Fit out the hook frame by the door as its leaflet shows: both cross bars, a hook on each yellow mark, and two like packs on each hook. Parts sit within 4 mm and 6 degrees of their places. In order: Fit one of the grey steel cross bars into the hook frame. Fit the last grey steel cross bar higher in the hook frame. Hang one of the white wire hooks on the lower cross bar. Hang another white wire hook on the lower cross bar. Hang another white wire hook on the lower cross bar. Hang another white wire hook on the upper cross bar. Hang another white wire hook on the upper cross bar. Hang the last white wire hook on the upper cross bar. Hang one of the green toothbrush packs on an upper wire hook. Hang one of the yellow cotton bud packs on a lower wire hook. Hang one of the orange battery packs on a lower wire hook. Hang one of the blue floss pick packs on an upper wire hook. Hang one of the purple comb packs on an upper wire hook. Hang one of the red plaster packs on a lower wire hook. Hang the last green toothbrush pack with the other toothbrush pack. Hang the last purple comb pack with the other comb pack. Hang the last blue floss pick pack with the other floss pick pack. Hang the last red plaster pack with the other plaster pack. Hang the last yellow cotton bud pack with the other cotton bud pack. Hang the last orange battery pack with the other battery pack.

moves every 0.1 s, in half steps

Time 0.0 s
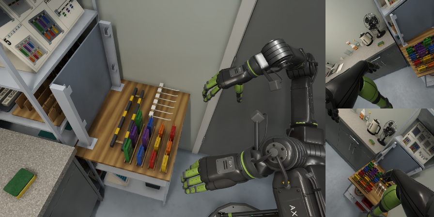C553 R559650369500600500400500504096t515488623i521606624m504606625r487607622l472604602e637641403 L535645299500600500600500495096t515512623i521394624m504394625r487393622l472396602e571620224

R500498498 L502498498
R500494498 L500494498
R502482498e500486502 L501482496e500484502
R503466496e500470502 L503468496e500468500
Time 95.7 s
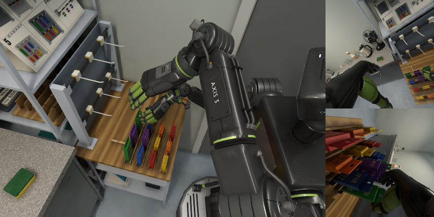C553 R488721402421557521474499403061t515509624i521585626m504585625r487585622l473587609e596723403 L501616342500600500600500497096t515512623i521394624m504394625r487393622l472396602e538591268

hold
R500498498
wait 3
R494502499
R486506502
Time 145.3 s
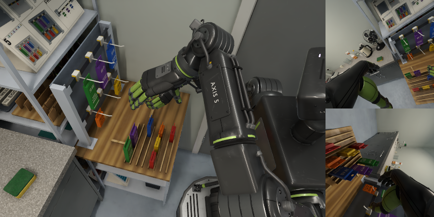C553 R500698405427562527468505405062t515509624i521585626m504585625r488585621l472587609e589720411 L501616342500600500600500497096t515512623i521394624m504394625r487393622l472396602e538591268

R580566463499498504500e623528432
R577570465499498504500e632512430
R577574467499496504500e648486453
R577574467499496504500e660456481
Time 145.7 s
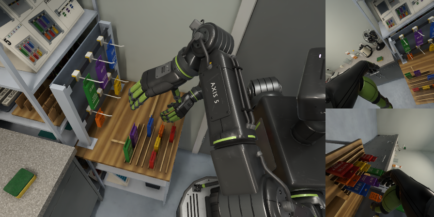C553 R516713398424560526470503405062t515509624i521585626m504585625r488585621l472587609e618722397 L501616342500600500600500497096t515512623i521394624m504394625r487393622l472396602e538591268

R575574464499496504500e654434492
R573574466499496504500e633424495
R566570469497496504500e605428494
R542562479497498504500e560454492
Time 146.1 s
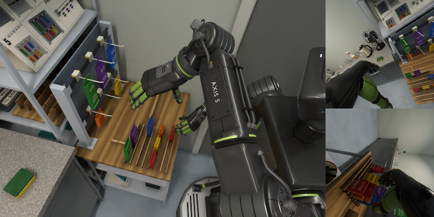C553 R531729391422558523473501404062t515509624i521585626m504585625r488585621l472587609e646707395 L501616342500600500600500497096t515512623i521394624m504394625r487393622l472396602e538591269

R517550487e524482492
R497532495e498502498
R488518500500498500500e487510504
R490506500
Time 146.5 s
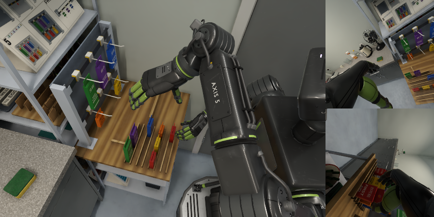C553 R532737390421557522473500404062t515509624i521585626m504585625r488585621l472587609e648706395 L501616342500600500600500497096t515512623i521394624m504394625r487393622l472396602e538591269

R496500499
hold
hold
R494502501
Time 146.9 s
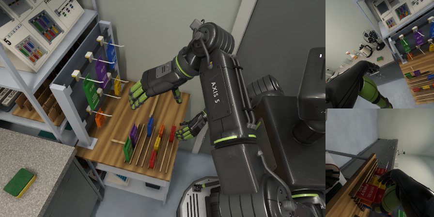C553 R532737390421557522474500404062t515509624i521585626m504585625r488585621l472587609e648706395 L501616342500600500600500497096t515512623i521394624m504394625r487393622l472396602e538591268

R485508504
R475516506
R473518505
R475514506
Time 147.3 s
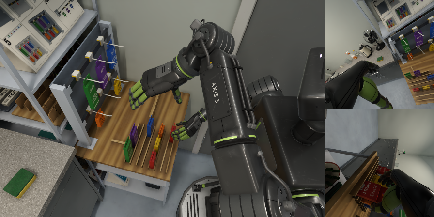C553 R527741391421557522474500404062t515509624i521585626m504585625r488585621l472587609e643709397 L501616342500600500600500497096t515512623i521394624m504394625r487393622l472396602e538591269

R483510503t500505500i500496500m500495500r500495500l500494500
R492506501i500490500
Rt500505500m500495500r500495500l500494500
Rt500504500i500495500m500495500r500495500l500495500
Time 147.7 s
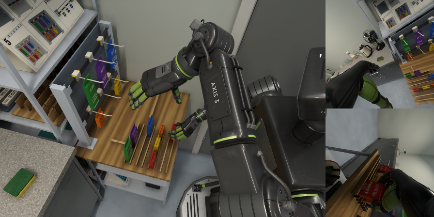C553 R524742392421557522474500404052t515513624i521578626m504580626r488580621l472581609e641711398 L501616342500600500600500497096t515512623i521394624m504394625r487393622l472396602e538591268

Rt500501500m500499500r500493500l500494500
Rt501507499i500496499m500499499
Rt501514498i500492498m500498499
Rt501518497i500490498m500496499
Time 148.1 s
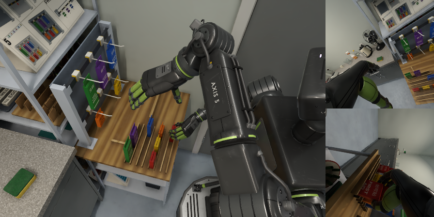C553 R524742392421557522474500404048t515515624i521577625m504579625r488574621l472576609e641711398 L501616342500600500600500497096t515512623i521394624m504394625r487393622l472396602e538591269

R500496498t501516498
R500486498t501516498i499488498m500494499r500498500l500498500
R500474498
R502456502r500498500e500500500
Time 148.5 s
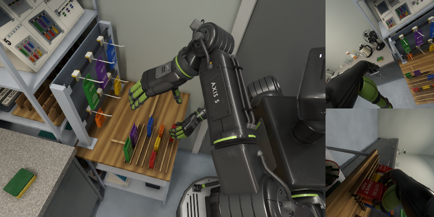C553 R524741392421557522474500404047t515516624i521577625m504578625r488573621l472575609e641711398 L501616342500600500600500497096t515512623i521394624m504394625r487393622l472396602e538591268

R498440510502502500500e495502505
R493432527504508499500e484504520
R486432548507512497500e472508534
R470442566507514495500t501515498i500489499m500496500e452512544
